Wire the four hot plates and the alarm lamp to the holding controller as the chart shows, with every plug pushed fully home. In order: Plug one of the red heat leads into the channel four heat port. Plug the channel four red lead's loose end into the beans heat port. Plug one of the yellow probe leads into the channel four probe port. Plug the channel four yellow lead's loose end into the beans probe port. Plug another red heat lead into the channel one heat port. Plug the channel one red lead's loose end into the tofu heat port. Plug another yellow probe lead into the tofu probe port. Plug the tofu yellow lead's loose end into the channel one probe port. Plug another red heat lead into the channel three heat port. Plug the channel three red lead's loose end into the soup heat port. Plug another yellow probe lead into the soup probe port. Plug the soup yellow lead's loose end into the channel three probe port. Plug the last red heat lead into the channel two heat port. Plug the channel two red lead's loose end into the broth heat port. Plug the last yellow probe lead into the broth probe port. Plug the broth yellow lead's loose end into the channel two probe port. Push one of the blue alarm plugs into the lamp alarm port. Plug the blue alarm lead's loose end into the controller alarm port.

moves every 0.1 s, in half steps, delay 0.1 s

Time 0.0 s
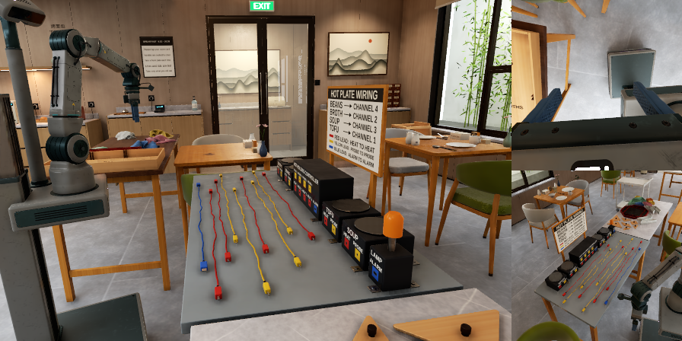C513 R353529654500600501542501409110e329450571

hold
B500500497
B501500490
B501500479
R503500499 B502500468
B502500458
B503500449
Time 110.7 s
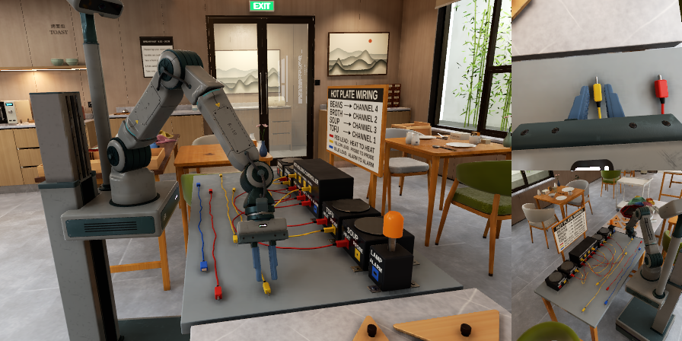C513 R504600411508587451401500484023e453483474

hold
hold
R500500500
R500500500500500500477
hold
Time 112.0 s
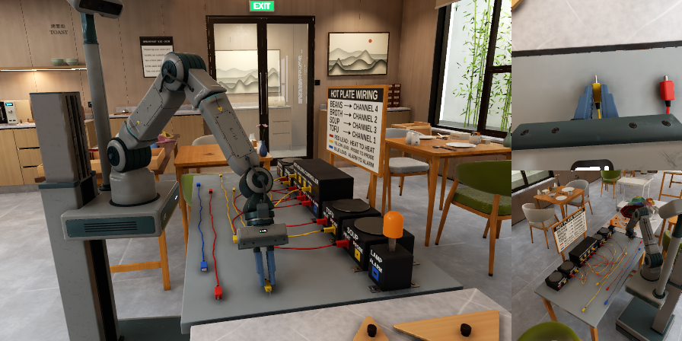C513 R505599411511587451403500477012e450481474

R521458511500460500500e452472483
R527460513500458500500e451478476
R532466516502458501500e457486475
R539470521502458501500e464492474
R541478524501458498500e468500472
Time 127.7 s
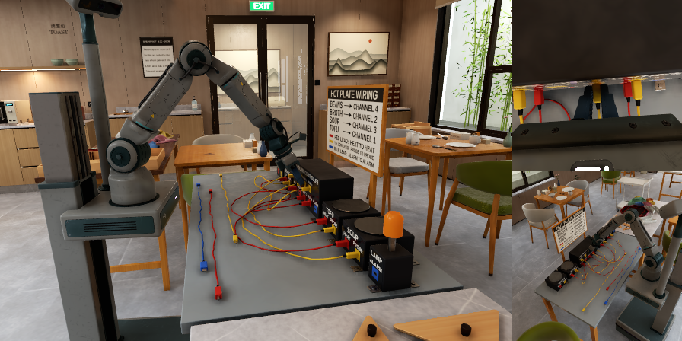C513 R541582546547588507516499401012e455470515

R515502503502500497500
hold
hold
R506502502
R500500500
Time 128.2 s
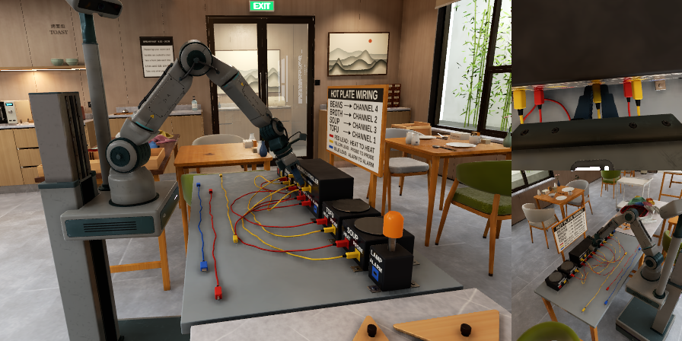C513 R541582546547588507516500401012e455470515

R498500499
R498500499500500500512
R498500499500500500500
hold
R500500500
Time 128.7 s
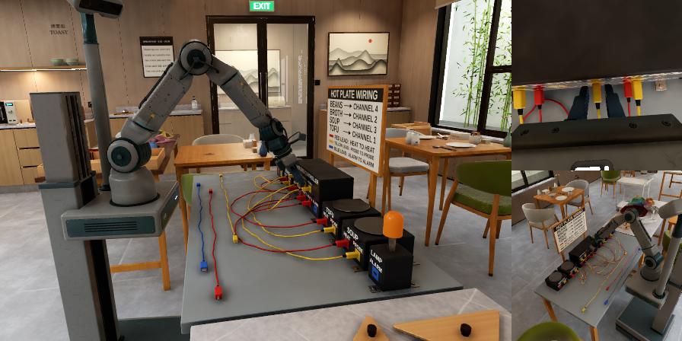C513 R541582546548587508516500401024e454470516

R500498500
R496488500
R486476496
R471470472
R457472446
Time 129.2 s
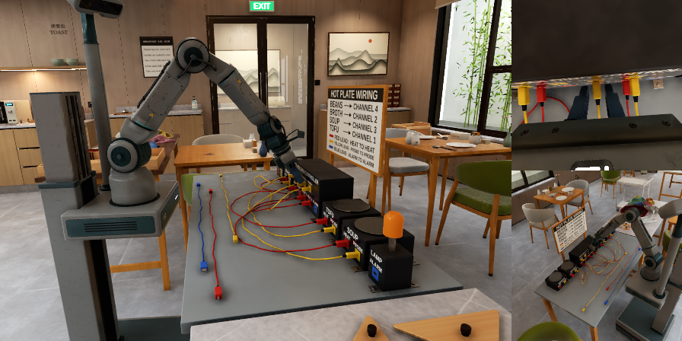C513 R538578544548587508516500401024e450467514

R450480420
R448490407
R449498398500504500500
R450500396500510500500
R454502399500522500500
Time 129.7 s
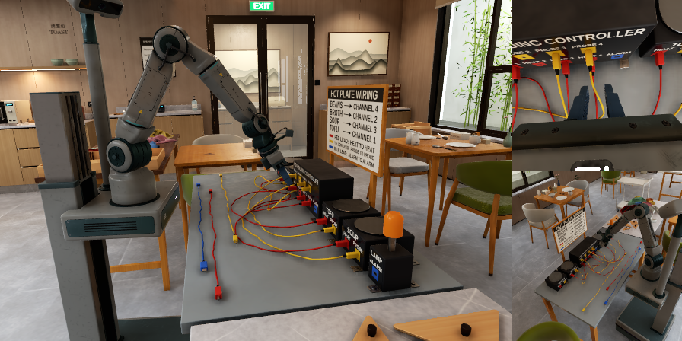C513 R525575520549587506512500401024e437460503

R458502403500532500500
R459502405500538500500
R459504405500540500500
R460506403500540500500
R459506405499540502500
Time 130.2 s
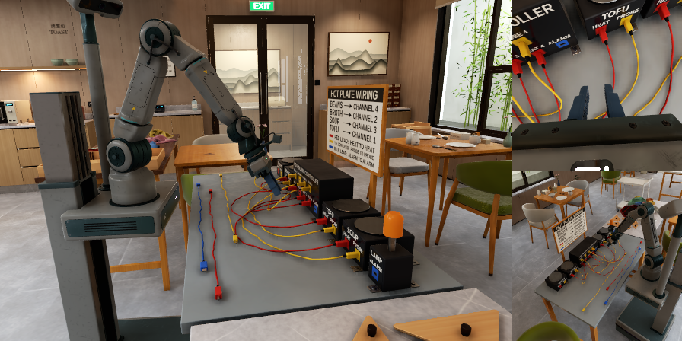C513 R515577495549587491481500402024e431457507

R459504405499540502500
R460506403500540500500
R460506403498540499500
R459508405498540499500
R459508405500540500500
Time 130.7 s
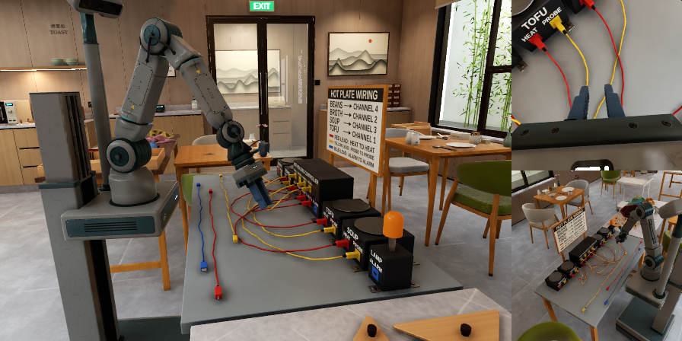C513 R506578473543587476451500413024e432456509

R459510402500540500500
R459510402499538502500
R460510407497538501500
R458510406498540499500
R459510405500540500500
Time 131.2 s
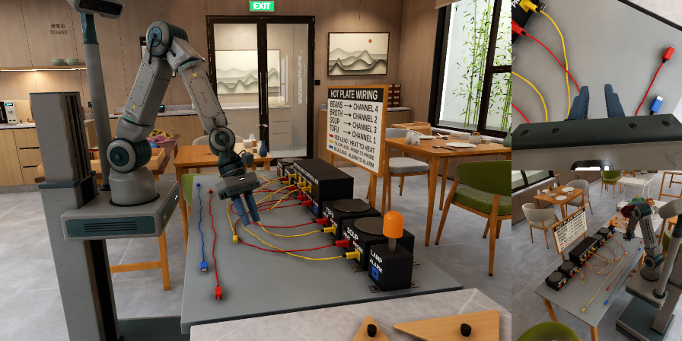C513 R494581446531587461422500437024e437460506

R459512405500540500500
R458514406500538500500
R460516407498538499500
R458516406497538501500e522526455
R460518410499538502500e522528455
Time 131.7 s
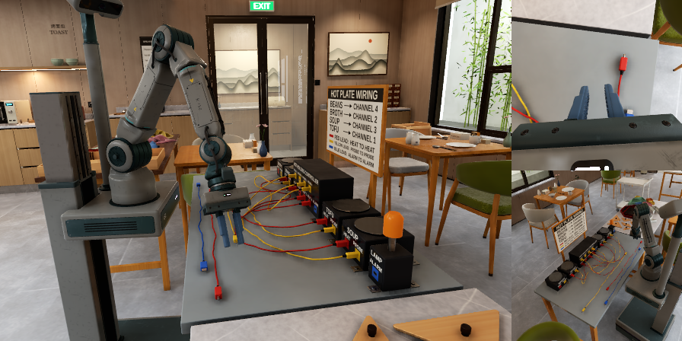C513 R484585422516587453405500467024e443465495

R464518419500534500500e521530456
R474520438500524500500e518526464
R482520458498512499500e514520471
R490514479
R497506493500502500500
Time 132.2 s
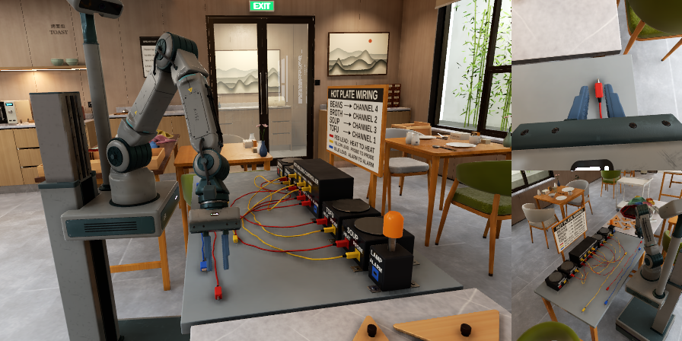C513 R477590408508587451401500485024e446470487

hold
hold
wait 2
R502498501
hold
hold
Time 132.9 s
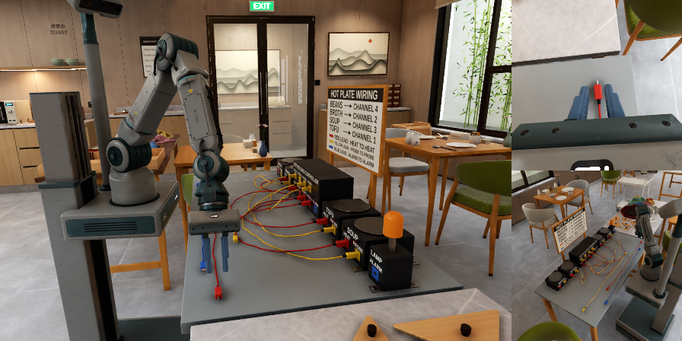C513 R477590407507587451401500486024e447471486

hold
R501518498500498500500
R499538497
R499552497500498500500
R499552497
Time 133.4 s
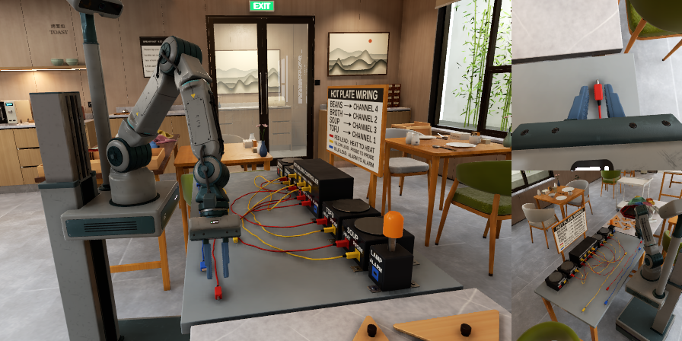C513 R478596407508587451401500485024e451475485

R500540500
R500526500
hold
hold
hold
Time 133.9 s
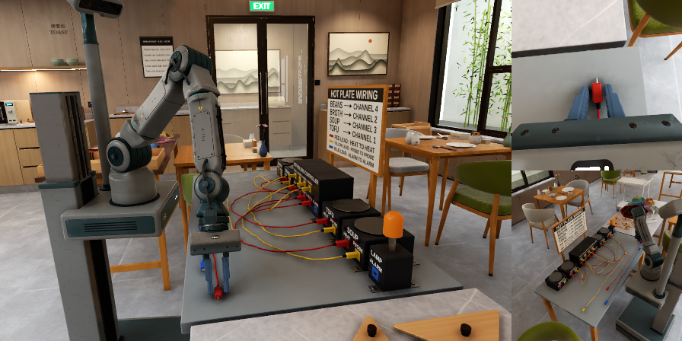C513 R477602407508587451401500484024e456479484

R500500500500500500476
hold
hold
hold
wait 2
R503482502500498500500
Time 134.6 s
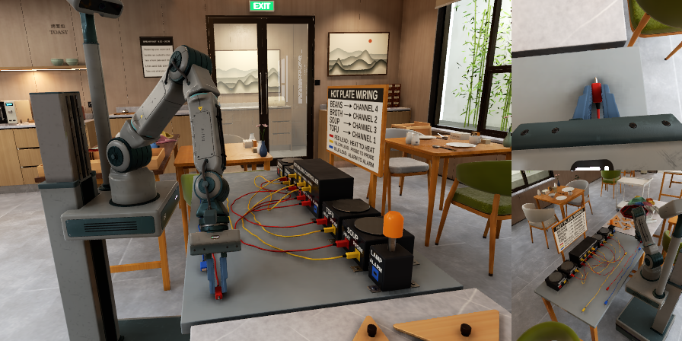C513 R477602407508587451401500484014e456479484

R506458506500494500500
R509428515500482500500
R511410526500468500500
R518404542500460500500
R522408557502460501500
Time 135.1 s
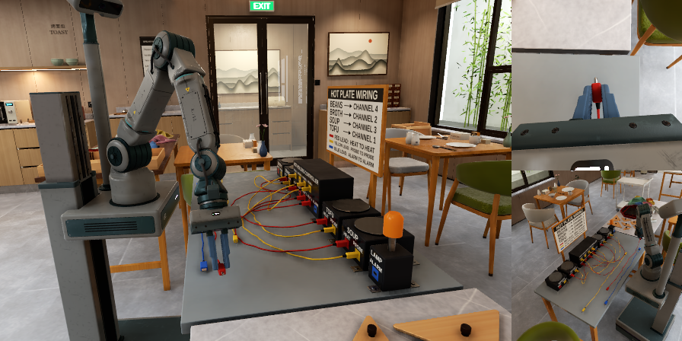C513 R480584412517587453406500465014e439466487

R525418571502460501500
R527428580500458500500
R530440591501458498500
R531448596502460501500
R531456599502460501500
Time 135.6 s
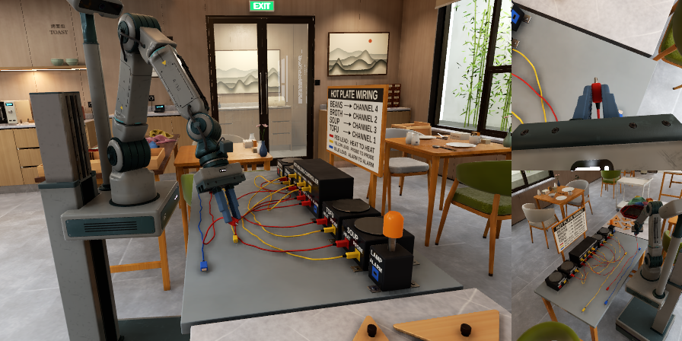C513 R487566433533587462424500435014e418454495

R534464603502458501500
R533472607503458499500
R533476607501460498500
R532482609501460498500
R534486610502458501500
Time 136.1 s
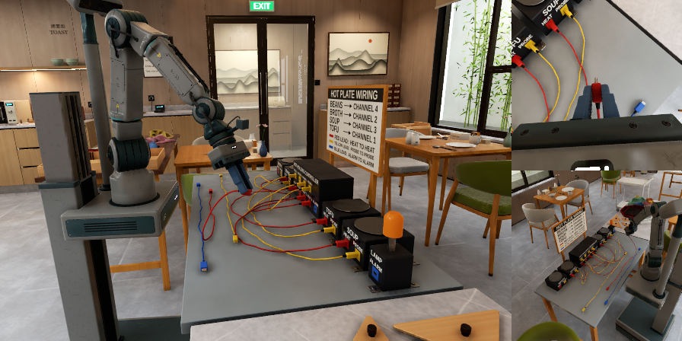C513 R495558460544586476452500412014e408450503

R533492612502458501500e486498510
R533496612502460501500
R531500611501460498500
R533504612503458499500
R531508611503458499500
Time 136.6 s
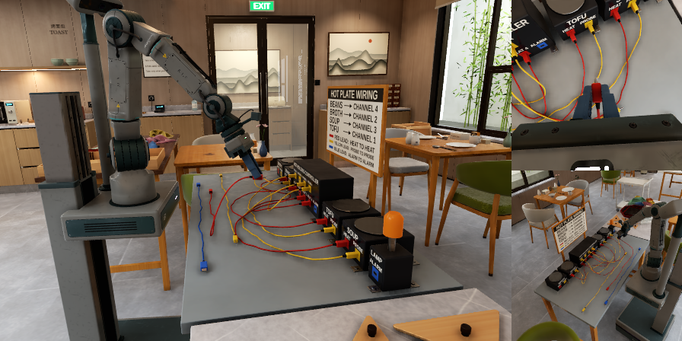C513 R503557489549587493487500401014e407450506

R532510609502460501500
R531514611500464500500
R531518611500470500500
R531522606501482498500e549510505
R531526599e555510519
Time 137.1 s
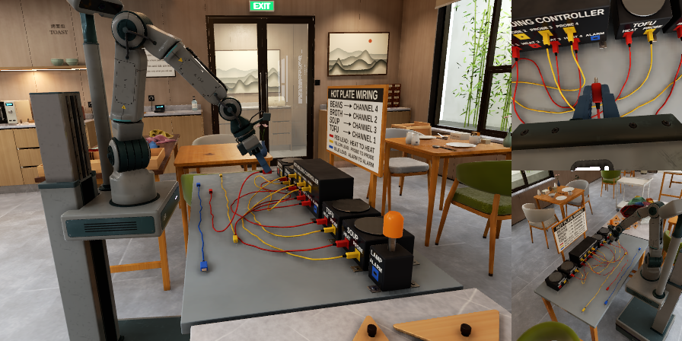C513 R511561517549587507515500401014e416452504

R528528592e556512531
R527530587e553512544
R526532581e553514554
R526538581e554518564
R526544581498500499500e553522573
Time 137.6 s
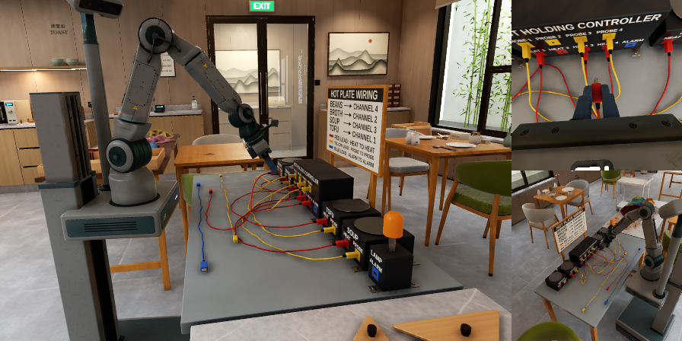C513 R517569537549587508515501401014e427454512

R529556581
R530564579
R529576569
R525584557
R521576537501500498500
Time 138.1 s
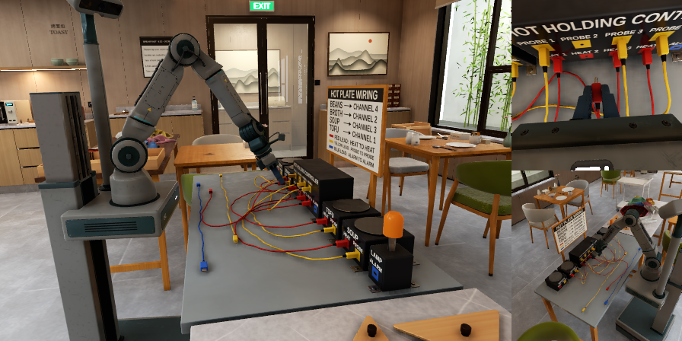C513 R525588557549587507515500401014e445466540

R514558519
R507532504
R503514499
hold
hold
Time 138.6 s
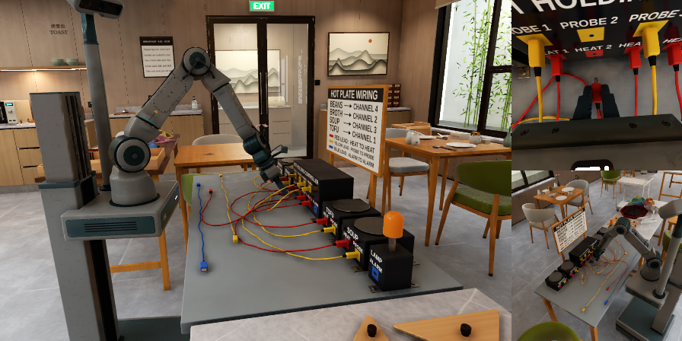C513 R527596560550587508515500401014e448472551

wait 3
R498500499
hold
hold
R507500500
R516500501500498500500
R521502501499498502500
R521500501
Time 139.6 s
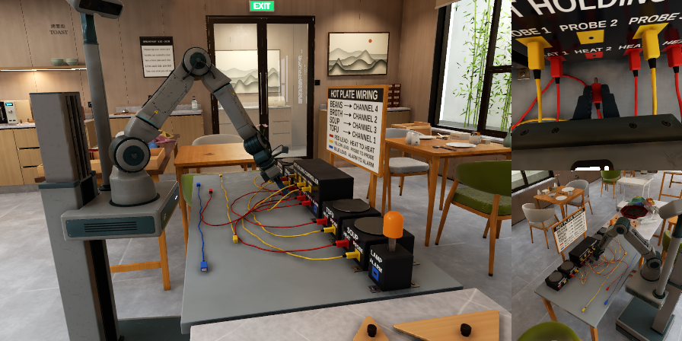C513 R528596560549587508516500401014e449473550

R519500503
R519500503
R521500504
R522498502
R521498501
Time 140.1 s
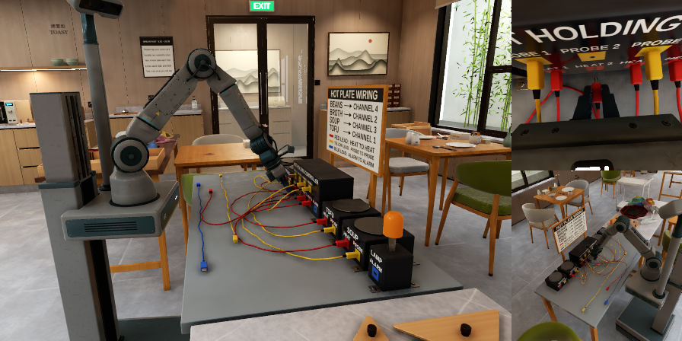C513 R534596561549587508516500401014e454474543

R519498503
R519500503
R519500503
R522502502
R524502504
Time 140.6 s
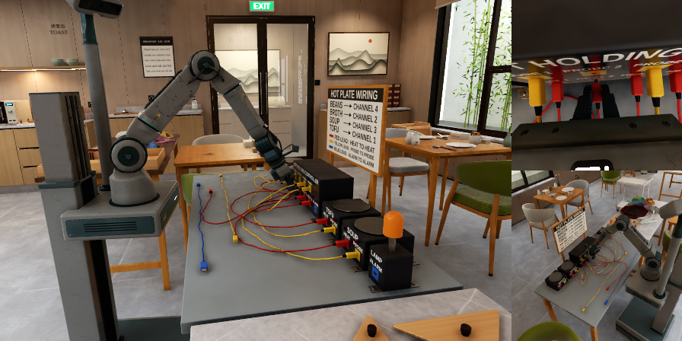C513 R537596561548587507516500401014e458476538

R522502502501498498500
R515502503
hold
hold
R506502502
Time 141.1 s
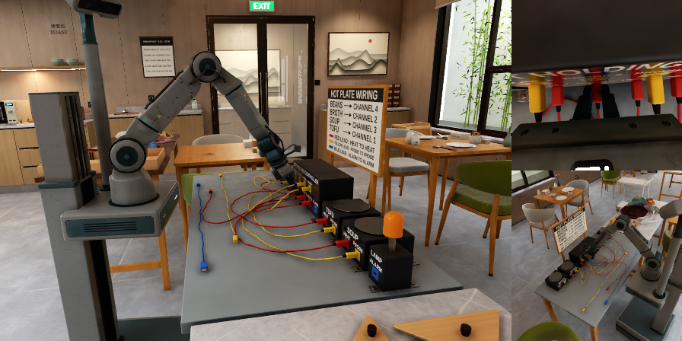C513 R538596561548588508517500401014e459476537

R498502499
R496502500501500498500
R498502499500500500512
hold
R498500499
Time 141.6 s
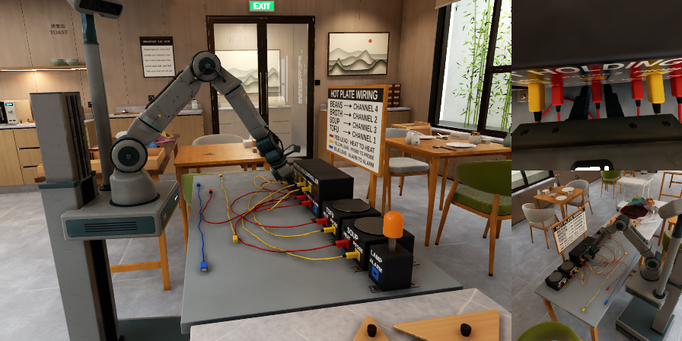C513 R538596561548587508517500401026e458476539

hold
R497496501
R494488498
R488474500500498500500
R478452500500490500500
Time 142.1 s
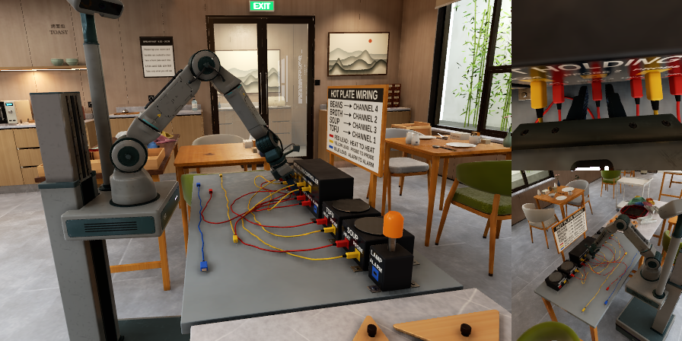C513 R537594561548587508517500401026e456474537

R470436502500480500500
R459428504500470500500
R447430511500462500500
R436436518500458500500
R427446524502458501500
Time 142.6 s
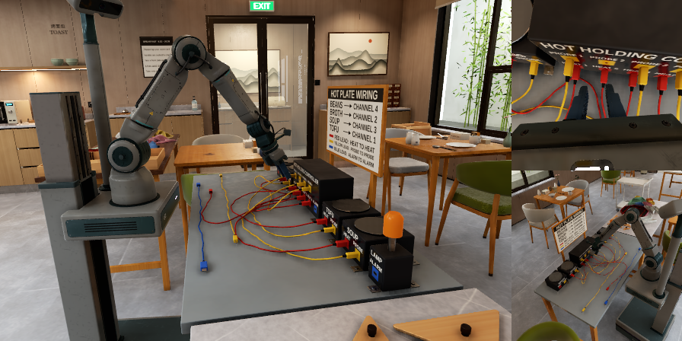C513 R527578563546587519539499408026e448466521

R419460529502460501500e463482424
R416470531502460501500e469488434
R412482533499458502500
R410490537499458502500
R408500538502458501500
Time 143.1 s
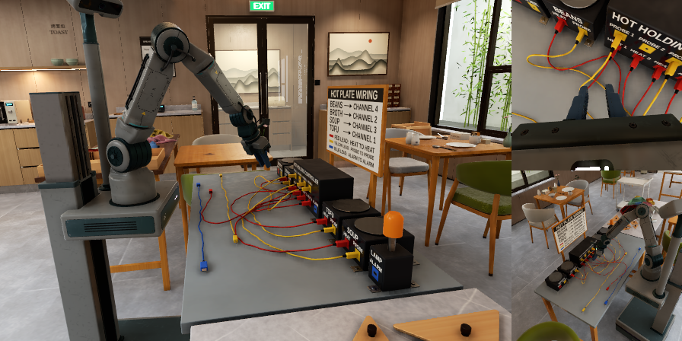C513 R504569571535587534571499430026e437460503

R408506538502458501500
R410512537502458501500
R410516540501458503497
R411520538501458503497
R412524536502460501500
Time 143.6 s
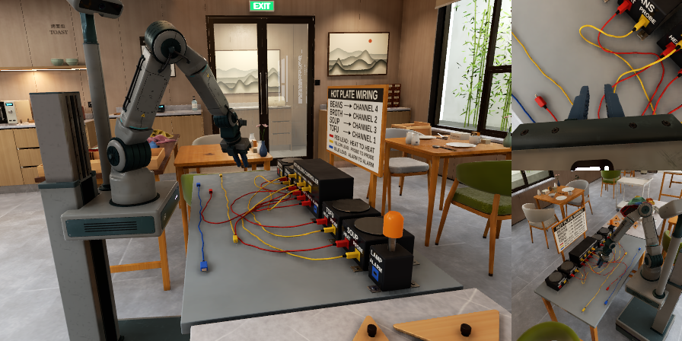C513 R481572581520587545592500460023e438462497

R415530536502460501500
R414532537500460500500
R418536535499458502500
R418538535502460501500e544524524
R424542532502462501500e545524534
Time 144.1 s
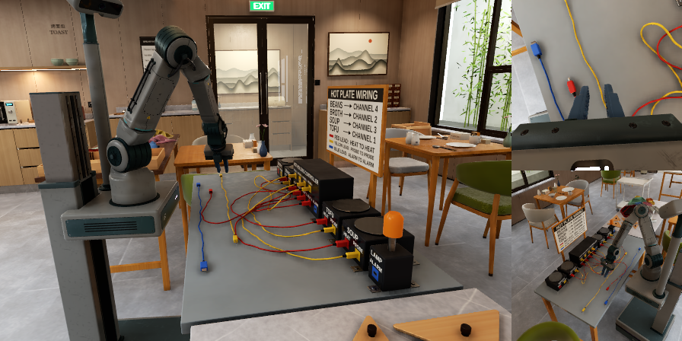C513 R460580590503587550600500495023e446466501

R432542528500464500500e538518548
R450538522499474502500e526510552
R468532513500484500500e511502550
R485518505500494500500e503500533
R494506501e500498512
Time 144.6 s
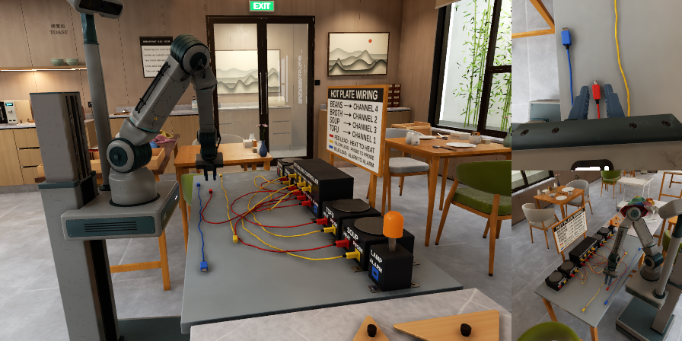C513 R448589595493587549599500515023e451468513

hold
hold
R499520502
R499540502
R498550503500498500500
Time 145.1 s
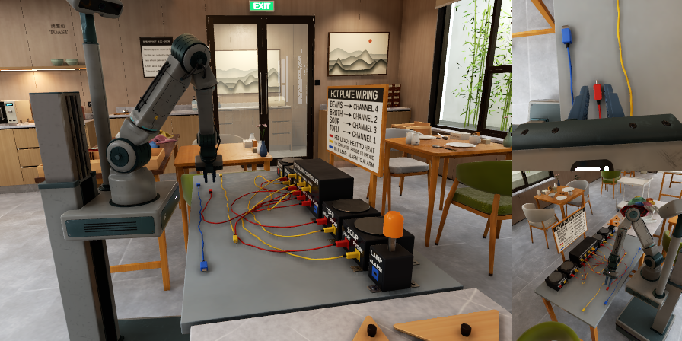C513 R448593595493587549599500515023e450467520

R500548500
R502538497
R503524499
hold
R501502498
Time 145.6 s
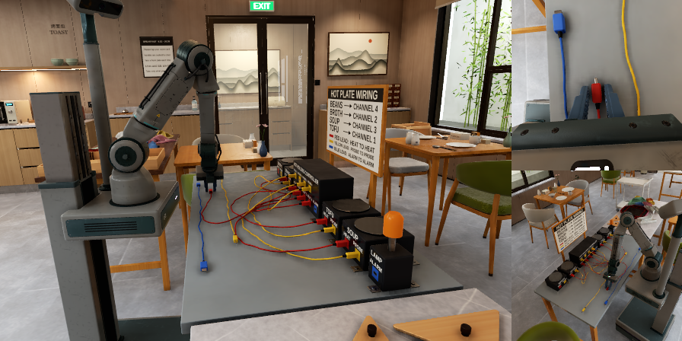C513 R448602595492587549599500515023e451469533

hold
R500500500500500500477
hold
hold
hold
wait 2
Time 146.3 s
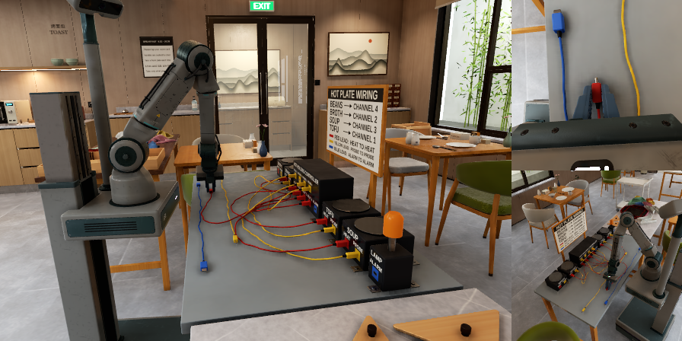C513 R448602595492587549599500515014e451469533

R502486501500504500500
R505468503500510500500
R513446509500520500500
R524434518500530500500
R535434530500538500500
R545442541500540500500
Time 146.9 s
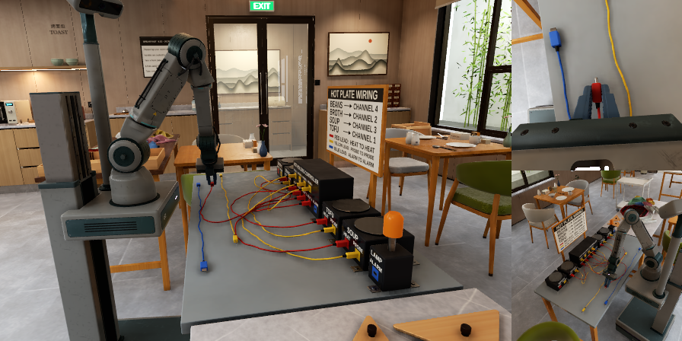C513 R452590598500587550600500499014e442462526

R551454550500538500500
R555466555501538498500
R557476559501540498500
R558482561501540498500
R559490560500540500500
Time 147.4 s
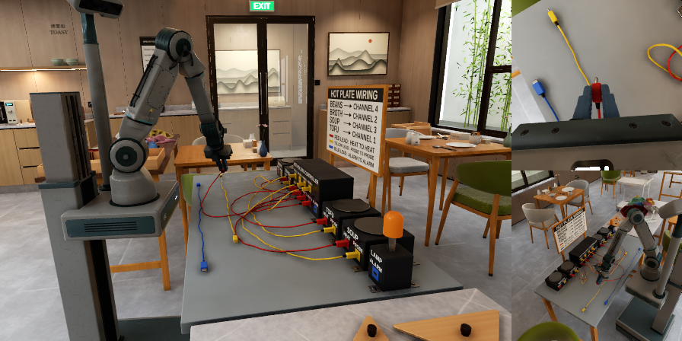C513 R465581611517587547593501465014e433459538

R560496558501538498500
R560502558499538497500
R562504559499538497500
R560510558498540499500
R561514556499540497500
